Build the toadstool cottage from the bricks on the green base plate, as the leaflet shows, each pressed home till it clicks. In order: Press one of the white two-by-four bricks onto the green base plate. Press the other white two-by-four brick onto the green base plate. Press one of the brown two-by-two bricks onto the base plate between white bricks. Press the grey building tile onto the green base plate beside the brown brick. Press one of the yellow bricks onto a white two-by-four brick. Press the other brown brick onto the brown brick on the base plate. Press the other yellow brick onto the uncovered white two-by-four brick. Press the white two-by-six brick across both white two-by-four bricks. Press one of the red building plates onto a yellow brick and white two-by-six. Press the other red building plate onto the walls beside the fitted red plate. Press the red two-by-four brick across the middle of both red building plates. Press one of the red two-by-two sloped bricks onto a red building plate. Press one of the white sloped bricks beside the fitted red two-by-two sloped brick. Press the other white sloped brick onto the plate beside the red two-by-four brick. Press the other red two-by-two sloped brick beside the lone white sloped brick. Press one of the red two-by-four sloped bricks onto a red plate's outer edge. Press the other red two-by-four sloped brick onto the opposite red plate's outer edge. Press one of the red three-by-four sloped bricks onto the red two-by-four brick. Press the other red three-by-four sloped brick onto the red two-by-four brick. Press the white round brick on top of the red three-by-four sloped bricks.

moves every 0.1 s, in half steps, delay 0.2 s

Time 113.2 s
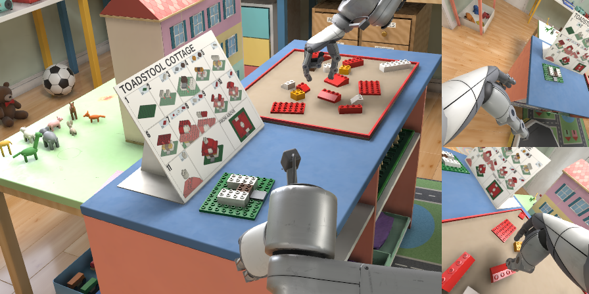C528 R559654643500600496400500500029t514520634i516582635m507547580r489543571e651549647 L512633423549557566584450480104t509510633i525388635m506387635r489387631e591608365

R568504621504532499500
R568506621504530499500
R568508619503530497500
R564512607501526497500
R555514593502522499500
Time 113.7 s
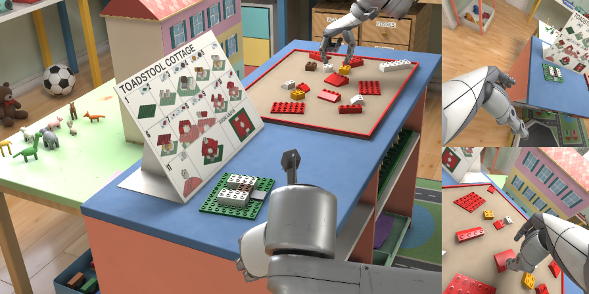C528 R577655674499600499404500529029t514520634i516582635m507547580r489543571e663550644 L512633423549557566584450480104t509510633i525388635m506387635r489387631e591608365

R541518573502516499500
R530524551504512499500
R516526528
R506522513
R503516503
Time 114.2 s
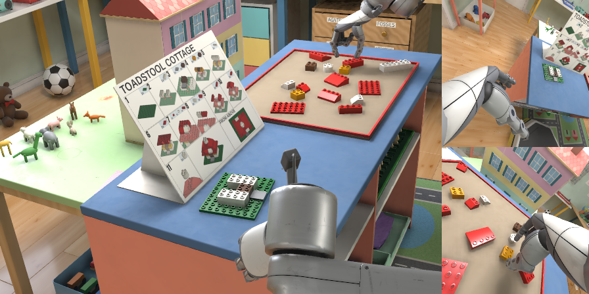C528 R588659693500600500410500544029t514520634i516582635m507547580r489543571e665553645 L512633423549557566584450480104t509510633i525388635m506387635r489387631e591608365

R501510502
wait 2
R503504501
hold
R503506501
hold
R501506502
